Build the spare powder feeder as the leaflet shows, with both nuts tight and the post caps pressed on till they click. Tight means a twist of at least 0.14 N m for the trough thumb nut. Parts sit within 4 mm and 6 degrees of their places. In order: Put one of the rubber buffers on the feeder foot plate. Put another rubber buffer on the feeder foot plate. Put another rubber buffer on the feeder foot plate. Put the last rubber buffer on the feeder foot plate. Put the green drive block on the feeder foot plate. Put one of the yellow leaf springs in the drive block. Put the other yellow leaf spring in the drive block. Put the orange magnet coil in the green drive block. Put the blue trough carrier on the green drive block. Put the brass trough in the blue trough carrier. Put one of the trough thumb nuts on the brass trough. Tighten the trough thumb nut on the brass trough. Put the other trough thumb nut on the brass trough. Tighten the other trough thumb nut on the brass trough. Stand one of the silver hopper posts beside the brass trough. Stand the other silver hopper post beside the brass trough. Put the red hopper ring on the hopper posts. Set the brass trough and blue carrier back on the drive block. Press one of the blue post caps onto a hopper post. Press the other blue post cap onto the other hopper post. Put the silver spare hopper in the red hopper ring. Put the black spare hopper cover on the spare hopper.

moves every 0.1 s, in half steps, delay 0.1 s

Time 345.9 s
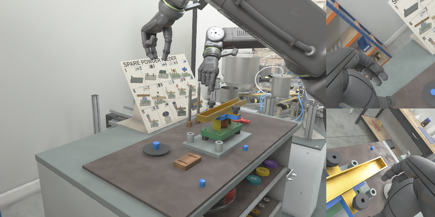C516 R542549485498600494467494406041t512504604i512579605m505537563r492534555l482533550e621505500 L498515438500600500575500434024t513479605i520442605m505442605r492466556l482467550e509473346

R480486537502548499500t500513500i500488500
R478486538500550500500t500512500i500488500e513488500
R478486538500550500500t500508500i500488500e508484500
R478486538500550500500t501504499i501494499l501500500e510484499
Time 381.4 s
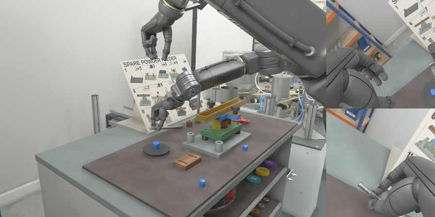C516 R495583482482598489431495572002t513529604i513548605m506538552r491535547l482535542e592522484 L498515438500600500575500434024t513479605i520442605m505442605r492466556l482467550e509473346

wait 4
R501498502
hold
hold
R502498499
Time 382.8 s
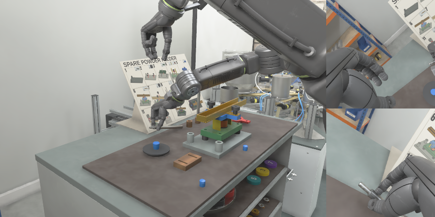C516 R495581483483598489430496572002t514529604i513548605m506538552r491535547l482535542e592520484 L498515438500600500575500434024t513479605i520442605m505442605r492466556l482467550e509473346

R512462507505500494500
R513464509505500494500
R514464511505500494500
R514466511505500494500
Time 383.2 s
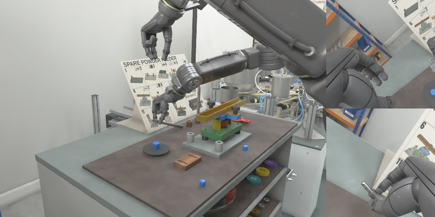C516 R496576484485599492430496572002t513529604i513548605m506538552r491535547l482535542e593517485 L498515438500600500575500434024t513479605i520442605m505442605r492466556l482467550e509473346

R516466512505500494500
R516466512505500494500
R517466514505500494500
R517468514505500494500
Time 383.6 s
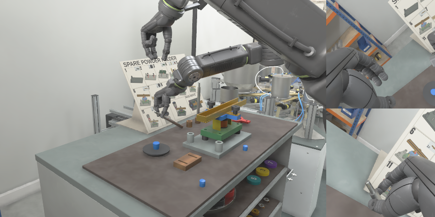C516 R498570486488599494430496572000t514533603i514543604m506538552r491535547l482535542e594513487 L498515438500600500575500434024t513479605i520442605m505442605r492466556l482467550e509473346

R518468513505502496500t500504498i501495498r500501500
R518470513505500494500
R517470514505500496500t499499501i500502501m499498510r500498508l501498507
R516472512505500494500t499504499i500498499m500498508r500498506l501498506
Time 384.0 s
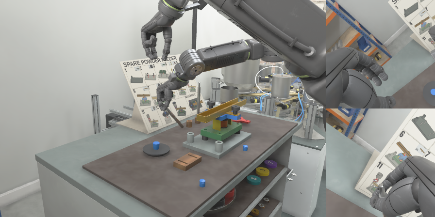C516 R501565489491600497430496572000t514534603i514542603m506538553r491536547l482535543e596511488 L498515438500600500575500434024t513479605i520442605m505442605r492466556l482467550e509473346

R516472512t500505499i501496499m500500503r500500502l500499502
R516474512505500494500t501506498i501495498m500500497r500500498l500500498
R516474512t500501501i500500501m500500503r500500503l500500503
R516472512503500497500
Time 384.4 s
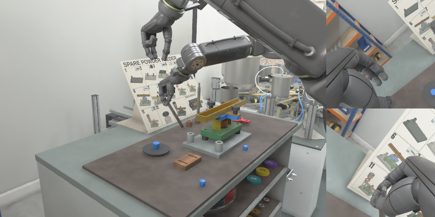C516 R503561491494600500430496572000t513535603i515543604m505537557r491534551l482533546e597508489 L498515438500600500575500434024t513479605i520442605m505442605r492466556l482467550e509473346

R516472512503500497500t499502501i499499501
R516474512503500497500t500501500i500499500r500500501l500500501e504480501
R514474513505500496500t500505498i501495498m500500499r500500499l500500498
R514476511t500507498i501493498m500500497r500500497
